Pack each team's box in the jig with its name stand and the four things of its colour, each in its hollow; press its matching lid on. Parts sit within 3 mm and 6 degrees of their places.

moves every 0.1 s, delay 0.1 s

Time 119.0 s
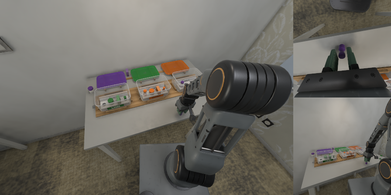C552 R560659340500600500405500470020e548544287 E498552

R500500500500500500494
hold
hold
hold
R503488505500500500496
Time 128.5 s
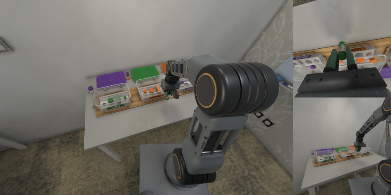C552 R531635358501600500405501470023e540543285 E498552

R443492499
R443492498
R443492498
R443493498
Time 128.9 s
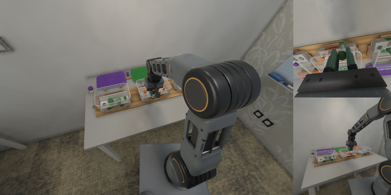C552 R507632357501600500405501470023e533544286 E498552

R443492499
R443492498
R442492499
R442493498
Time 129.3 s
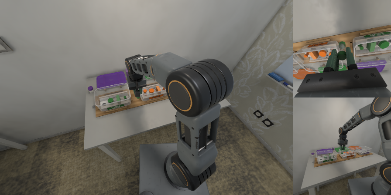C552 R484629356501600500405501470023e525547290 E498552

R443493498
R443493498
R443492499
R443494499
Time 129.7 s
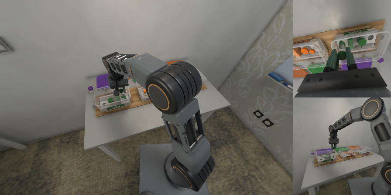C552 R460626355501600500405501470023e513554295 E498552

R444499498
R447507497
R456523498
R468538499
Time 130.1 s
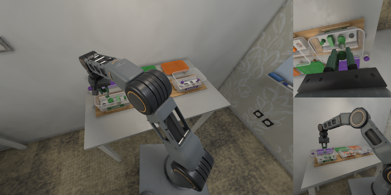C552 R438626354501600500405501470023e499565300 E498552

R483540500
R494532500
R500518500
R501507501
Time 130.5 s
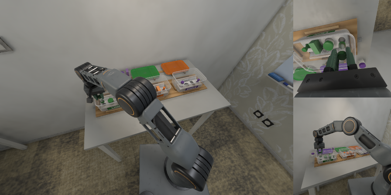C552 R431641354500600500405500470023e495571302 E498552

hold
hold
R501507500
R500514500
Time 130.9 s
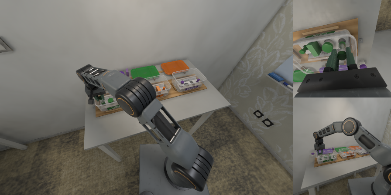C552 R431643354500600500405500470023e495571302 E498552

R500516500
R500513500
R501512500
R500511500
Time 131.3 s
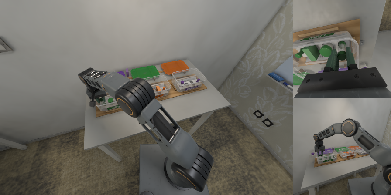C552 R431648354500600500405500470023e494573303 E498552

R500507500
hold
hold
R500500500
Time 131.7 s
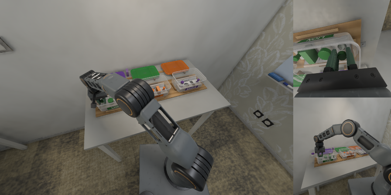C552 R431650354500600500405500470023e493573303 E498552

hold
hold
hold
R500500500500500500510
R500500500500500500508
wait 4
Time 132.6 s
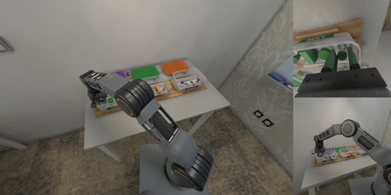C552 R431650354500600500405500470031e493573303 E498552

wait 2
R500499500
R500493500e500493500
R500485500e500485500
R500477500e500478500
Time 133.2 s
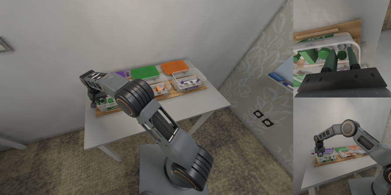C552 R431650354500600500405500470031e494572303 E498552

R500473500e501476500
R500473500e501476499
R501476500e500478500
R501479500e500479500
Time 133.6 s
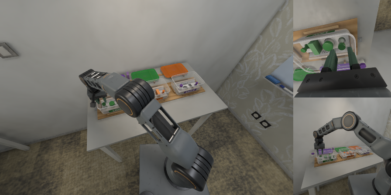C552 R431648354500600500405500470031e494571302 E498552

R500480500e500479500
R500483500e499480501
R500491500e499486501
hold
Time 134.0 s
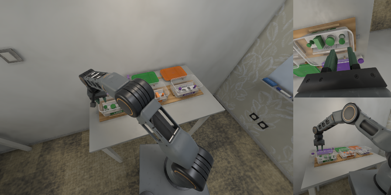C552 R431649354500600500405500470031e493572303 E498552

hold
hold
hold
R506501510500503500500
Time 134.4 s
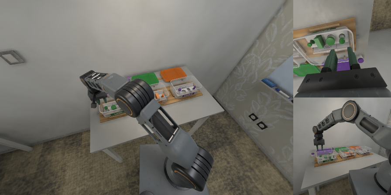C552 R431650354500600500405500470031e493573303 E498552

R512505520500505500521
R519508532500508500500
R523510538500510500500
R526511541500511500500
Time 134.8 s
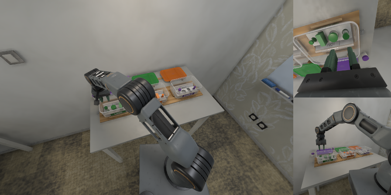C552 R437653364500600500402500479036e496577309 E498552

R526511542500511500500
R526511542500511500500
R525511542500511500500
R525511541501510500500
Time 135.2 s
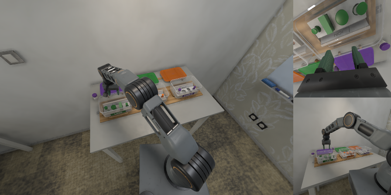C552 R448657381500600500400500494052e499586318 E498552

R524510540501510500500
R520509532500508500500
R515507523500506500500
R508503512
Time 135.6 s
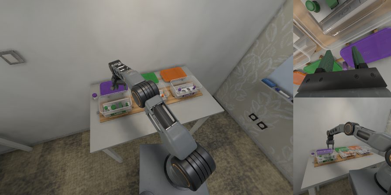C552 R457661396500600500400500507052e502598326 E498552

hold
hold
hold
hold
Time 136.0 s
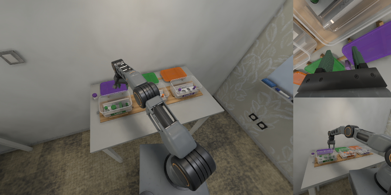C552 R458662398500600500400500509052e502599326 E498552

B501500501
R500500500500501500500 B506500509
B516500523
R499501500500500500500 B527501541
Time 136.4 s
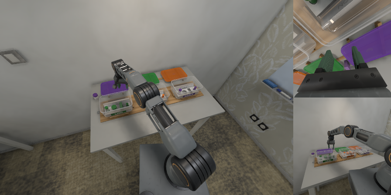C552 R458662398500600500400500510052e502599327 E498552

R498501500 B537502553
R498500500 B544502562
B548503567
B549503570
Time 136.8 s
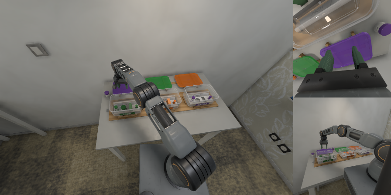C552 R458662397500600500400500509052e504599325 E498552

B546503567
B540502558
B532501546
B522501531
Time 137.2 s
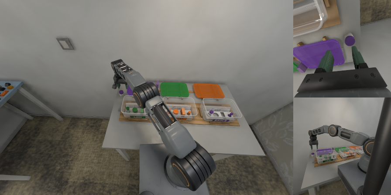C552 R458662397500600500400500509052e502599326 E498552

R501499500 B510500514
R502499500
hold
hold
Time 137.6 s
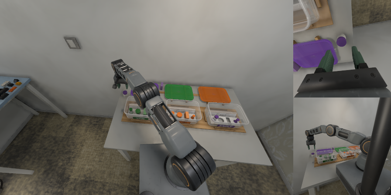C552 R458662398500600500400500509052e502599327 E498552

hold
hold
hold
hold
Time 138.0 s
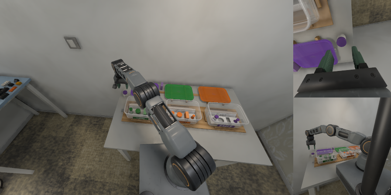C552 R458662398500600500400500509052e502599327 E498552

hold
hold
R501510500
R502522500
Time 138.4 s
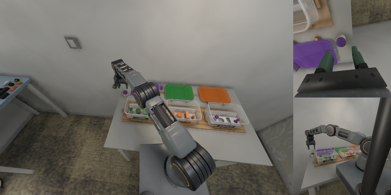C552 R458663398500600500400500509052e502599327 E498552

R502532501
R502535501500501500500
R502529501
R501520500500500500487
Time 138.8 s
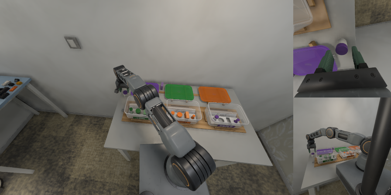C552 R459676398500600500401500510052e502605328 E498552

R500511500
R500507500
hold
hold
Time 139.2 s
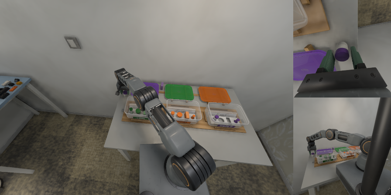C552 R459680398500600500400500510039e502607328 E498552

R500499500500500500494
hold
R500500500500500500496
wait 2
R500486500
